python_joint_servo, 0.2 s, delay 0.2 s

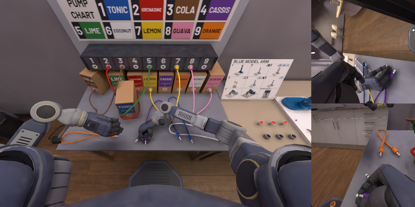R joints 26 44 -91 77 98 -68 -32, 276 61 815, -64 4 -77, 6 100 0, 0, tips 15 35 124, 17 53 126, 6 44 73, -10 40 65, -21 39 59. L joints 100 61 -92 125 110 -80 -113, 302 182 982, 49 -35 -80, 58 82 0, 26, tips 15 -18 124, 15 -75 125, 6 -44 74, -10 -41 65, -22 -39 59. Torso joints 597. Base. Head 0 55. Camera 104 1 1448, 57 0 -82, 0 -100 0
right.servo_j([0.445, 0.769, -1.596, 1.351, 1.712, -1.193, -0.553])
right.gripper.move(0.000)
right.move_thumb(0.015, 0.035, 0.124)
right.move_index(0.017, 0.053, 0.126)
right.move_middle(0.006, 0.044, 0.073)
right.move_ring(-0.010, 0.040, 0.065)
right.move_little(-0.021, 0.039, 0.059)
left.servo_j([1.743, 1.070, -1.609, 2.183, 1.912, -1.403, -1.978])
left.gripper.move(0.026)
left.move_thumb(0.015, -0.018, 0.124)
left.move_index(0.015, -0.075, 0.125)
left.move_middle(0.006, -0.044, 0.074)
left.move_ring(-0.010, -0.041, 0.065)
left.move_little(-0.022, -0.039, 0.059)
torso.move(0.597)
base.move(0.000, 0.000, 0.000)
head.move(0.000, 0.960)

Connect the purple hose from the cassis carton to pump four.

right.servo_j([0.444, 0.766, -1.595, 1.352, 1.708, -1.186, -0.544])
right.move_thumb(0.017, 0.054, 0.118)
right.move_index(0.020, 0.035, 0.118)
right.move_middle(0.006, 0.044, 0.069)
right.move_ring(-0.010, 0.040, 0.061)
right.move_little(-0.020, 0.040, 0.055)
left.move_thumb(0.014, -0.018, 0.124)
left.move_little(-0.021, -0.039, 0.059)
head.move(0.001, 0.958)
